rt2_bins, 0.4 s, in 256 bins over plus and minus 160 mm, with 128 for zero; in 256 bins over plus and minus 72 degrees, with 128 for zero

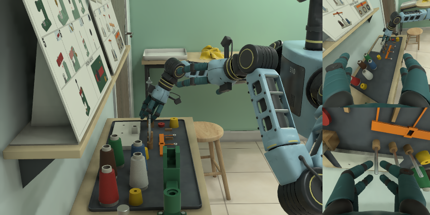R 556 -320 96, 52 9 -85, -17 99 0, 13, tips 19 -14 131, 19 15 131, -19 15 131, -19 -15 131. L 394 78 343, 48 -76 -42, -87 -39 -29, 112, tips 19 66 131, 19 -66 131, -19 -66 131, -19 66 131. Base. Camera 519 1091 621, -1 -94 -33, -100 2 -2

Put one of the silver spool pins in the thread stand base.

0 128 128 128 128 128 128 254 128 133 128 128 124 128 128 123 128 128 133 128 128 128 128 128 128 128 0 128 128 128 128 128 128 128 128 128 128 128 128 128 128 128
